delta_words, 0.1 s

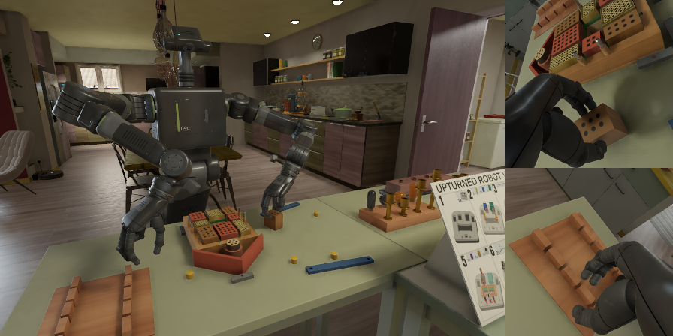R -256 359 567, -1 100 0, -73 0 -69, 35, tips 15 22 124, 24 72 125, 7 72 125, -10 40 66, -21 39 60. L 72 404 893, 0 100 0, 75 0 67, 42, tips 15 -17 124, 24 -74 126, 6 -74 125, -10 -40 66, -22 -39 60. Base. Camera 462, 0 26 97, 100 1 0

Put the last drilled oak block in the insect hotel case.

R right 0 open 1t500501500i500500500m500500500r500500500l500500500 L left 1 down 2 close 19t500496500i500506500m500505500r500500500l500500500 B500500500
